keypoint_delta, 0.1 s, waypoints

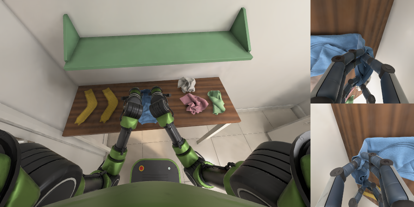R -8 622 451, -12 82 57, 2 57 -82, 0, tips 0 -6 146, 12 5 147, -12 5 147. L -107 622 443, 2 82 57, -12 -57 81, 0, tips 0 7 146, 12 -4 146, -12 -4 147. Base. Camera 1541, 0 85 52, 100 0 0

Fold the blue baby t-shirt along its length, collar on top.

R500524434500488515500496509t500525485i500480490m500482490 L500521448500498504500498504t500475485i500518490m500519490
